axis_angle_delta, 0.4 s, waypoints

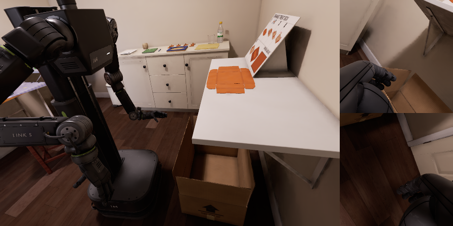R 218 -455 747, -49 -33 -80, 86 -1 -52, 81, tips 13 -10 103, 18 89 104, 3 90 105, -11 90 102, -24 88 86. L 276 226 551, 85 -48 -23, -49 -87 3, 81, tips 13 10 103, 18 -89 104, 3 -89 105, -11 -90 102, -24 -88 86. Base. Camera 543 -702 1169, -18 83 -52, 98 14 -13

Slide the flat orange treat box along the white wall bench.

right position: 0.0 0.0 0.0; rotation: -0.88 -0.46 0.14 0.1; thumb: 0.0 0.0 0.0; index: 0.0 0.0 0.0; middle: 0.0 0.0 0.0; ring: 0.0 0.0 0.0; little: 0.0 0.0 0.0
left position: 0.0 0.0 0.0; rotation: -0.93 -0.36 -0.06 0.1
base: 1.7 -4.7 3.8
